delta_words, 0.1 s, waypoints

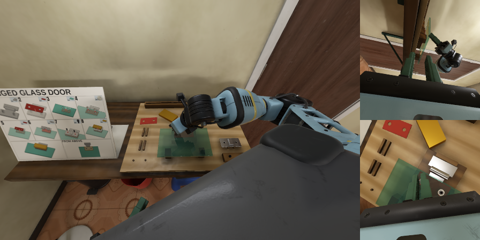R -12 413 328, -34 86 38, 75 0 66, 6. L -122 479 63, 40 0 92, -1 -100 0, 24. Base. Head -27 48. Camera 1365, 0 74 67, 100 0 0

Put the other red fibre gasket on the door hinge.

R left 26 up 12 away 18 ccw 8 open 40 L right 0 B500500500 E501500
